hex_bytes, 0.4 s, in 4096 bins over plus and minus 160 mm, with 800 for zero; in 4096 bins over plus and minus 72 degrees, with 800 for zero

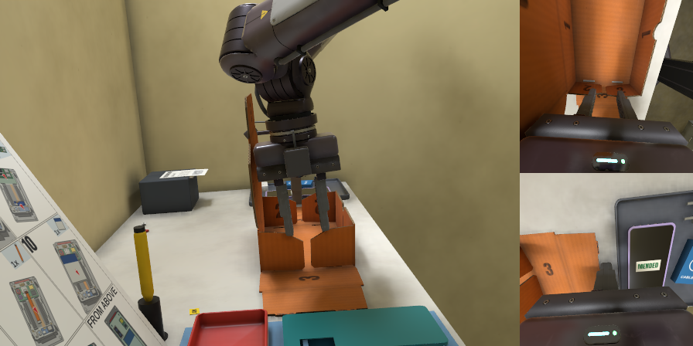R 58 260 1040, 0 100 0, 3 0 100, 0. L 49 208 681, 8 100 0, 100 -8 -4, 38. Base. Camera 278, -2 19 98, 100 8 0

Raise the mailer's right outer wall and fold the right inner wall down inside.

8037A6844800800800FFF800800800800800800A0E800800800
